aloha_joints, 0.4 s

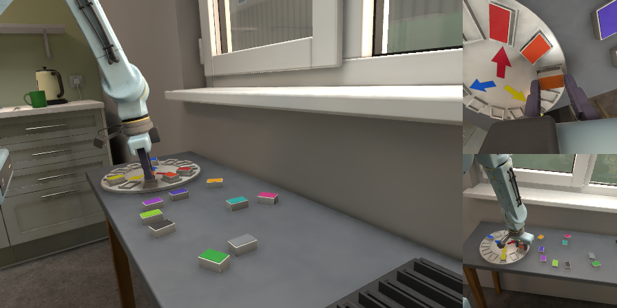R joints 28 42 3 119 -6 14 -9, 482 -200 47, 12 -3 -99, -31 -95 -1, 35. Torso joints 515. Camera 299 -921 245, 48 85 -24, 86 -51 -7
[0.490, 0.737, 0.049, 2.070, -0.108, 0.249, -0.157, 0.49, 0.515]

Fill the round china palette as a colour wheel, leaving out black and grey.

[0.488, 0.765, 0.047, 2.067, -0.102, 0.221, -0.149, 0.44, 0.515]
